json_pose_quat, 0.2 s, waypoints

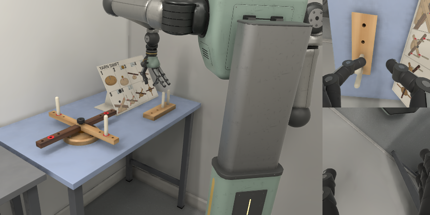R 367 -238 905, 1 0 -100, 0 100 0, 126, tips 0 -75 145, 23 74 147, 0 74 147, -23 74 147. L 557 243 1013, 1 0 -100, 66 75 1, 31, tips 0 25 145, 23 -101 131, 0 -24 147, -23 -101 131. Base. Camera -853 467 1477, 90 -19 -39, -18 -98 5
{"right": {"position": [0.367, -0.238, 0.905], "rotation": [0.003, 0.001, 1.000, 0.001], "gripper": 0.126, "thumb": [0.000, -0.075, 0.145], "index": [0.023, 0.074, 0.147], "middle": [0.000, 0.074, 0.147], "ring": [-0.023, 0.074, 0.147]}, "left": {"position": [0.557, 0.243, 1.013], "rotation": [0.002, 0.356, 0.935, 0.002], "gripper": 0.031, "thumb": [0.000, 0.025, 0.145], "index": [0.023, -0.101, 0.131], "middle": [0.000, -0.024, 0.147], "ring": [-0.023, -0.101, 0.131]}, "base": [0.000, 0.000, 0.000]}

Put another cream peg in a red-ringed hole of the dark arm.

{"right": {"position": [0.366, -0.237, 0.905], "rotation": [-0.001, 0.000, 1.000, 0.000]}, "left": {"position": [0.575, 0.169, 0.992], "rotation": [0.002, 0.375, 0.927, 0.005], "gripper": 0.032, "thumb": [0.000, 0.026, 0.144], "index": [0.023, -0.102, 0.130], "middle": [0.000, -0.025, 0.146], "ring": [-0.023, -0.103, 0.129]}}
